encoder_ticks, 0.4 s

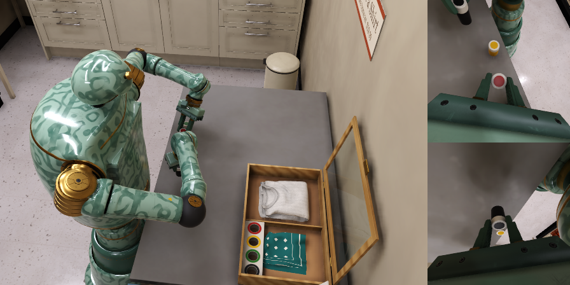R joints 75 -4 -98 102 97 -82 8, 237 150 98, -20 28 -94, -83 -55 1, 31. L joints -31 64 19 125 128 -111 -65, 217 346 98, -29 -44 -85, -84 55 0, 31. Torso joints 351. Base. Camera 501 -816 1261, -9 69 -72, 99 12 -1
2899,1998,928,3214,3154,1115,2134,31,1697,2782,2263,3468,3510,786,1314,31,351,0,0,2048

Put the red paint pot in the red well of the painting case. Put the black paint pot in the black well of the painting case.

2966,2136,971,3310,3215,1099,2158,27,2033,2833,1983,3503,3525,849,1511,26,350,0,0,2048
